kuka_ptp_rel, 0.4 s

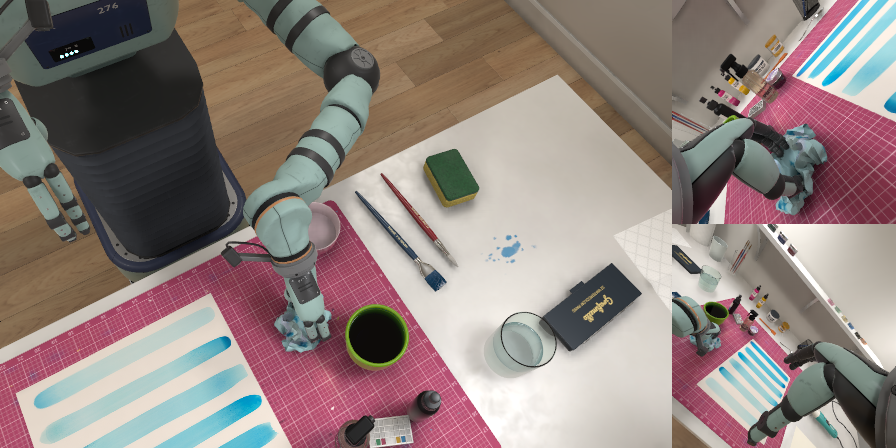R joints 134 66 -69 106 130 -117 109, 528 -114 1091, 0 0 -100, 100 0 0, 81, tips 13 -10 103, 18 89 104, 3 90 105. L joints 84 39 -56 84 68 -91 87, 685 85 765, 0 0 -100, -100 0 0, 38, tips 13 -16 104, 18 -67 105, 4 -65 105. Torso joints 102. Camera 899 -40 1579, -36 28 -89, 52 85 5

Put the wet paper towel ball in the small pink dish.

R: PTP_REL {A1 -0.04, A2 -0.04, A3 0.00, A4 -0.06, A5 -0.04, A6 0.01, A7 -0.04}
L: PTP_REL {A1 0.39, A2 -1.64, A3 -0.54, A4 1.03, A5 -0.08, A6 -2.21, A7 2.98}
L: GRIP(31.3)
